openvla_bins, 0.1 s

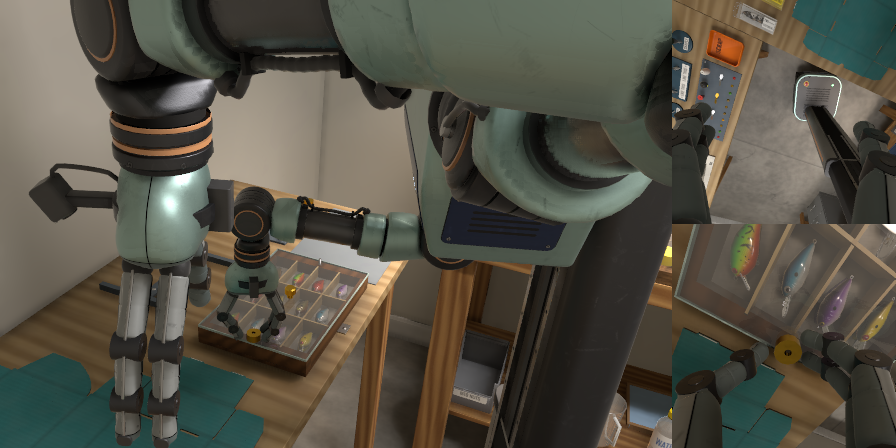R -150 190 1151, -7 88 47, 98 -4 21, 30, tips 0 -23 145, 12 23 146, -12 24 147. L -116 89 469, -6 88 46, 4 -46 89, 126, tips 0 75 145, 12 -74 147, -12 -74 147. Base. Camera 763, 7 -88 -46

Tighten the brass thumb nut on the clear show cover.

128 128 128 131 92 109 66 128 127 128 128 128 128 128 128 128 128 128 128 128 128 128 255 128 128 128 128 128 128 128 128 128 128 128 128
